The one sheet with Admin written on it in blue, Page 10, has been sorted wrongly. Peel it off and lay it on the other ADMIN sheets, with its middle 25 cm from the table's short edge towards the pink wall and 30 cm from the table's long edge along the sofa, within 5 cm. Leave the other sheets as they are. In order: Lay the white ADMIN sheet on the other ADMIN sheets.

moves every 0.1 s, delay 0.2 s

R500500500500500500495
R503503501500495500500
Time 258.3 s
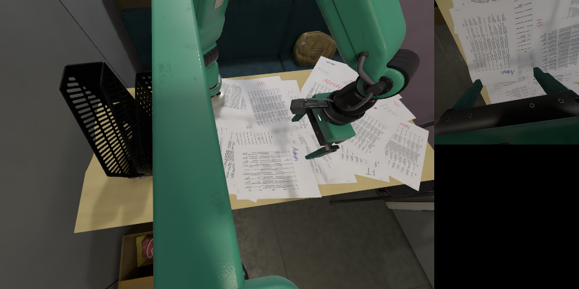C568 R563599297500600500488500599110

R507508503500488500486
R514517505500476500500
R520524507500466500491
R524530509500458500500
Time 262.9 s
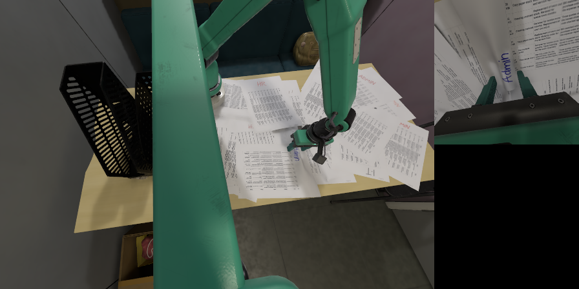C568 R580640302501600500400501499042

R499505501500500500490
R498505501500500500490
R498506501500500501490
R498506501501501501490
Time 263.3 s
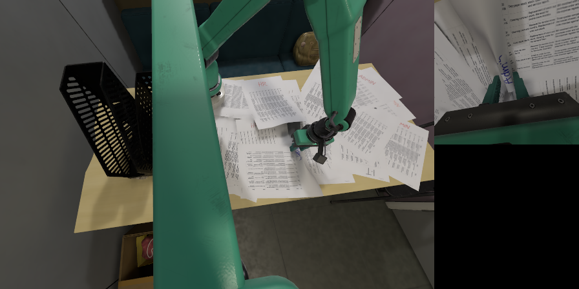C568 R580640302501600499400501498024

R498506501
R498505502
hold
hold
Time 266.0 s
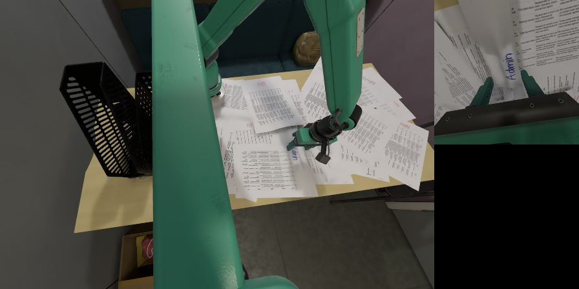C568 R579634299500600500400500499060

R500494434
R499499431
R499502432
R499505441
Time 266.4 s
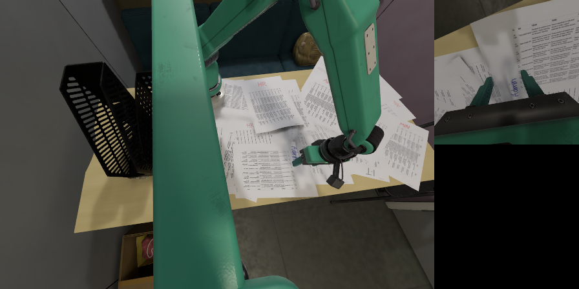C568 R579631279499600501400499499060

R500507452500501500500
R500508467
R500507478
R500505488
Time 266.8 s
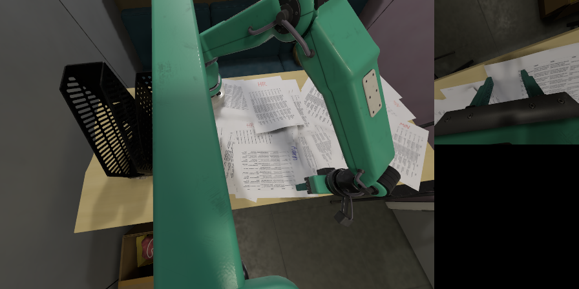C568 R578633261499600501400499500060

hold
hold
R500500500
hold
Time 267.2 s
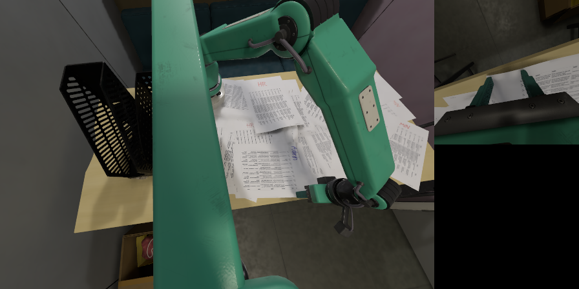C568 R578634258499600501400499500060

hold
R500501500
R500503500
R500506500
R501507501499500499500
R501507501
R501507501
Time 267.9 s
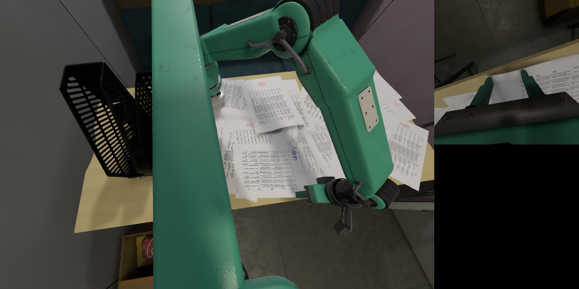C568 R578635258500600501400500500060

R500507500
R500508500
R500508500
R500508500
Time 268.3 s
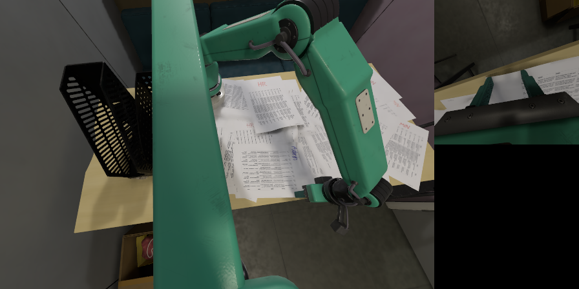C568 R578637258500600500400500500060

R500507500
R500507500
R500507500
R500500500
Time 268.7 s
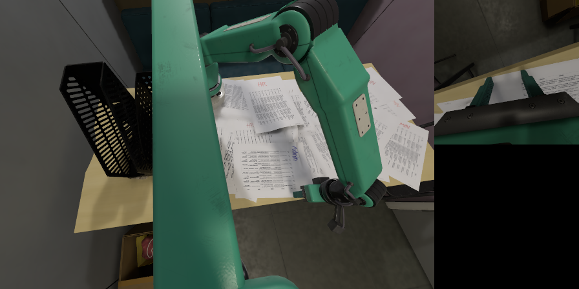C568 R578640258500600500400500500060

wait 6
R500502500
R499504500
R499506500
R499506500500500500490
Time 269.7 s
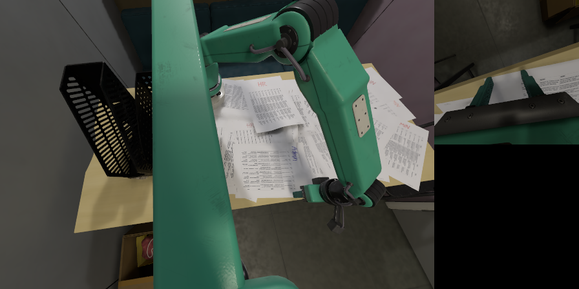C568 R578640258500600500400500500060

R499506500500500500490
R500506500500500500490
R500506500500500500490
R500506501500500500490
R500506501500500500490
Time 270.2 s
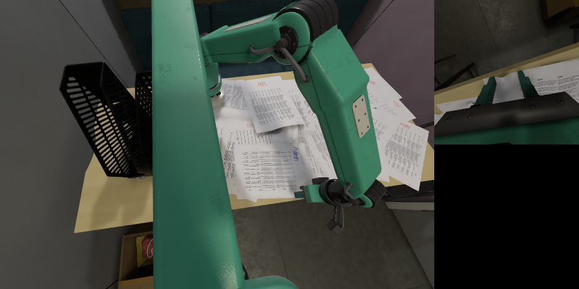C568 R578640258500600500400500500041

R499506501500500500490
R499506501500500500490
R499506501500500500490
R499506501500500500490
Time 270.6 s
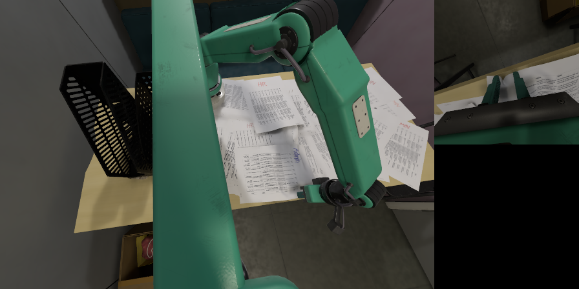C568 R578640258500600500400500500023

hold
hold
R499507501
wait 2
R499506501501500500493
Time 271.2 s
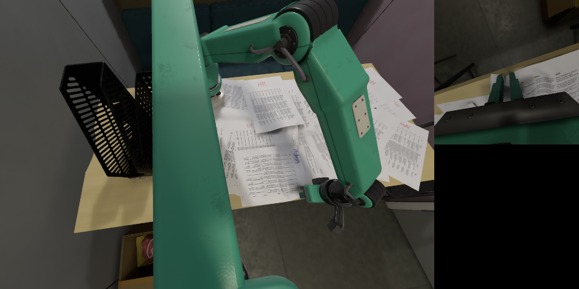C568 R578640258500600500400500500014

R499505502501500501493
R499501502501500501493
R499495502
R498480501500500500500
R497463500500500500495
R493448498
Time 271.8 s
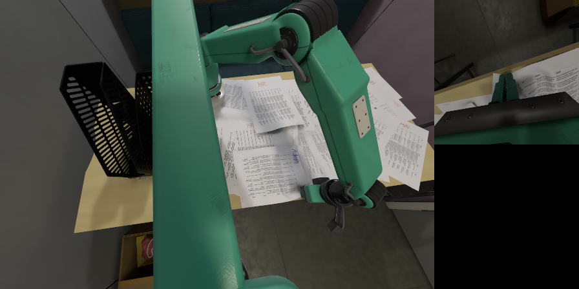C568 R578639258499600501400499500003

R487440498
R480436498
R475436498
R474437497
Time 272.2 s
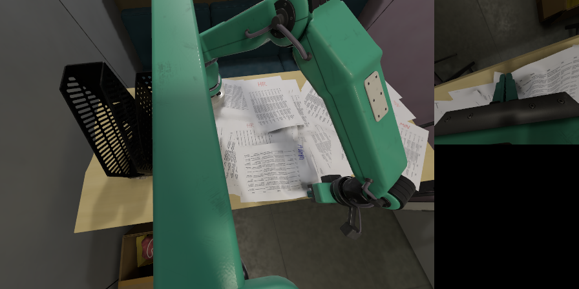C568 R575622258500600500400500500002

R475438497
R480444498
R487454499
R493471499
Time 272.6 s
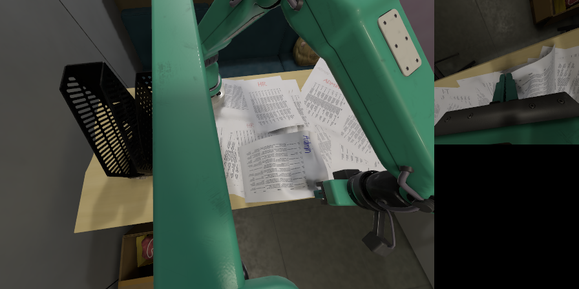C568 R567600257500600500400500500002

R497486500
hold
hold
hold
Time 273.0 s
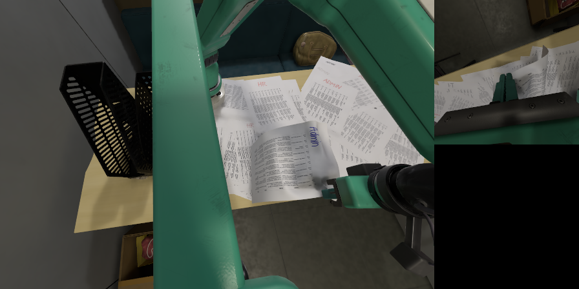C568 R564591257500600501400500500002

hold
hold
hold
hold
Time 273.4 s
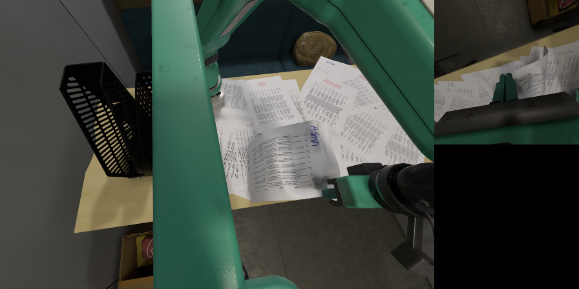C568 R564590257500600501400500500002

hold
hold
hold
hold
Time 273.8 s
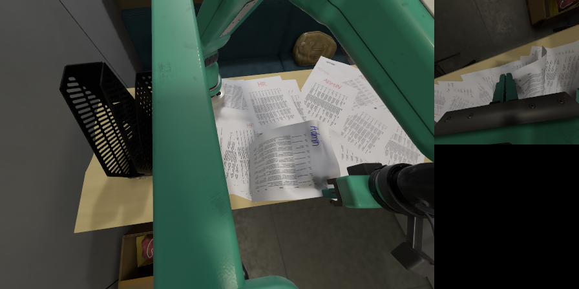C568 R564591257500600501400500500002

R507496507499504500500
R515493516499508499500
R526488530499514499500
R534485540500519500500
R540484547500522500500
R542485550501523500500
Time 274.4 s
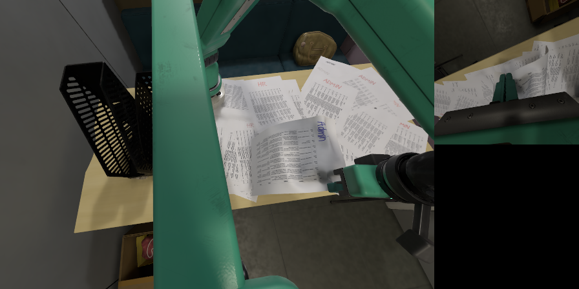C568 R570588263500600499401500511002

R542489551500523500500
R542491551500523500500
R543494551500523500500
R543496551500523500500
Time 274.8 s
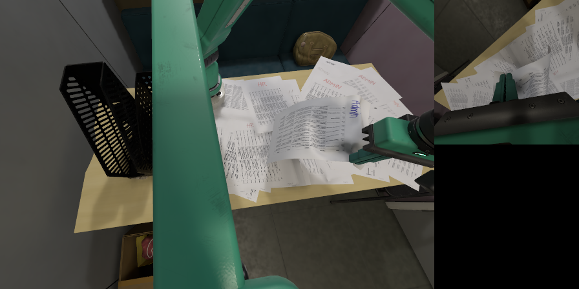C568 R585583280500600500407500537002

R544497551500524500500
R544497551500524500500
R545498550500524500500
R545499550500523500500
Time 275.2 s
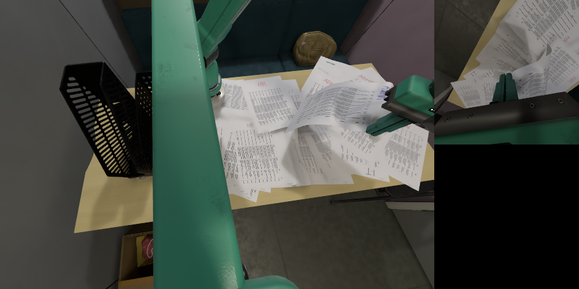C568 R602581299500600500423500564002

R544503550500523500500
R543507551500523500500
R541513551500524500500
R539520549500524500500
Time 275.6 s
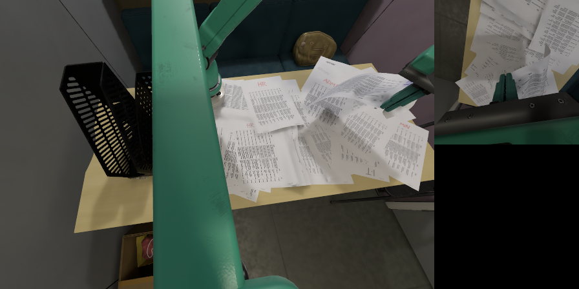C568 R615582314500600500440500580002

R536529545500523500500
R533538538500522500500
R527547518500515500500
R521553496
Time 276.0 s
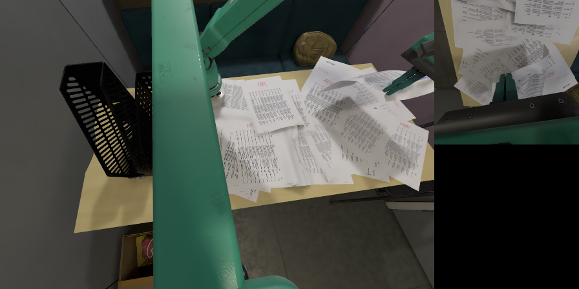C568 R629589330500600500465500594002

R515556476
R512556467
R512556465
R512556467
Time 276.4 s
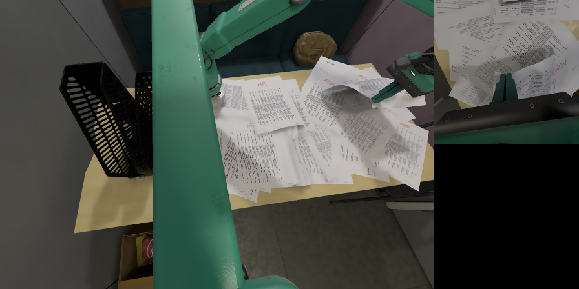C568 R636607329499600500474500597002

R511553471
R509547476
R507539481
R505532486
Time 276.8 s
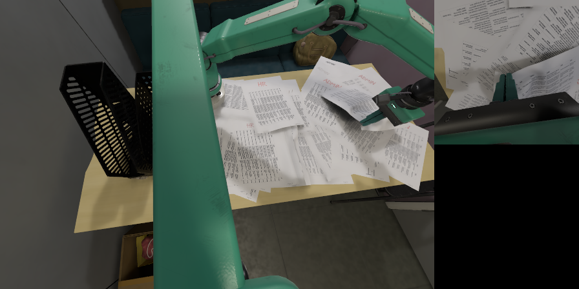C568 R640626318499600500474500597002

R504524489
R504517492
R502510496
R501505498
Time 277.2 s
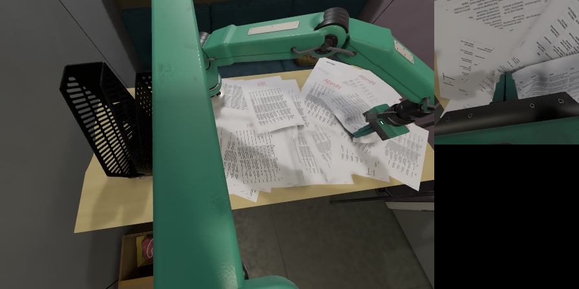C568 R642637313500600500474500597002

hold
R500500500500501500500
hold
hold
